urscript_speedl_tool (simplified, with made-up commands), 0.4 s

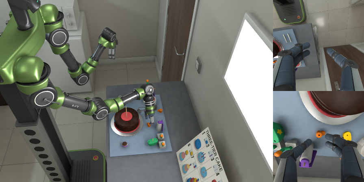R 83 1291 967, 0 100 0, -29 0 96, 35, tips 0 -26 145, 12 26 146, -12 25 146. L -178 1096 1426, 0 100 0, 13 0 99, 45, tips 0 31 146, 12 -30 147, -12 -31 147. Base. Camera 1370, 0 72 69, 100 0 0

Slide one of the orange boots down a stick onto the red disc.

right: speedl(in_tool([0.000, -0.001, 0.091, -0.01, 0.00, -0.03]), a=5)
right: rq_move(185)
right: set_thumb([0.000, 0.000, 0.000])
right: set_index([0.000, 0.000, 0.000])
right: set_middle([0.000, 0.000, 0.000])
left: speedl(in_tool([0.000, 0.000, 0.000, 0.00, 0.00, 0.00]), a=5)
left: rq_move(164)
left: set_thumb([0.000, 0.000, 0.000])
left: set_index([0.000, 0.000, 0.000])
left: set_middle([0.000, 0.000, 0.000])
set_base([0.000, 0.000, 0.000])
